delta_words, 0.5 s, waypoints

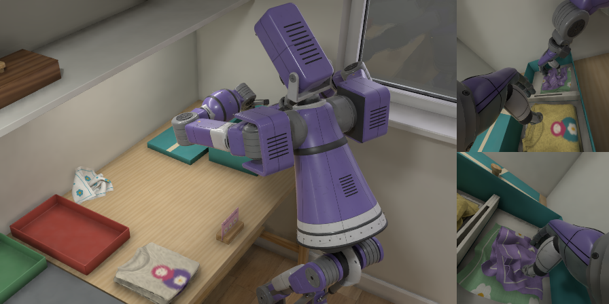R 184 1258 2081, -1 100 2, -70 -2 71, 50, tips 15 14 124, 21 79 126, 4 79 126, -12 80 122. L 87 1133 1909, 7 100 5, -4 6 -100, 46, tips 15 -16 124, 21 -77 125, 4 -77 126, -13 -78 121. Base. Camera 1281, 0 55 83, 100 0 0

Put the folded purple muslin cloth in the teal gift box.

R right 4 down 2 near 6 tipaway 0 open 45t500479499i499524498m499524499r500514500 L right 0 ccw 1t500500500i500500500r500500500 B500500500
